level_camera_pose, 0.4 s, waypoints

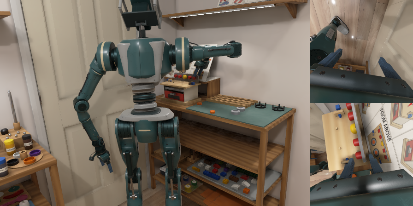R 297 319 1828, -33 87 37, 74 0 67, 44. L -383 873 1505, 16 98 12, -62 0 79, 110. Base. Camera 1387, -2 28 96, 100 6 0
R574580707467587537574500567044 L404718626516598512438500579110 B500500500

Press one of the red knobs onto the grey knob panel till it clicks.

R572586709467587537574499568044
